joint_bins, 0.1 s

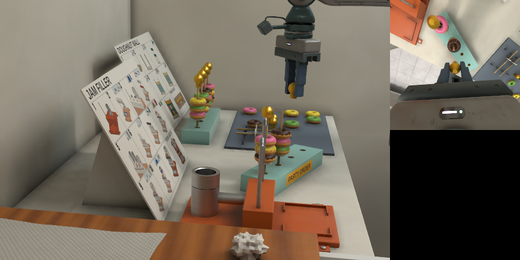R joints -67 57 -85 84 56 89 144, 566 220 216, 0 0 -100, 37 -93 0, 25. Torso joints 521. Base. Camera 923 1522 485, -9 -96 -27, -100 9 2

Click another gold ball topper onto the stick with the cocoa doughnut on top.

130 129 130 126 129 128 129 1 128 128 128 128
